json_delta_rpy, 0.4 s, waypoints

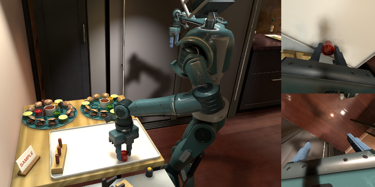R 324 -451 258, 0 0 -100, 0 100 0, 110. L 197 538 28, -1 0 -100, -47 -89 0, 36. Base. Camera -164 1240 671, 36 -83 -42, -91 -41 4

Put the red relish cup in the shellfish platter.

{"left": {"position": {"x": 21.4, "y": -18.7, "z": 51.7}, "rotation": {"roll": 0.0, "pitch": -0.1, "yaw": 6.7}, "grip": 0.29}, "base": {"forward": 0.0, "left": -0.1, "turn_left": 0.0}}
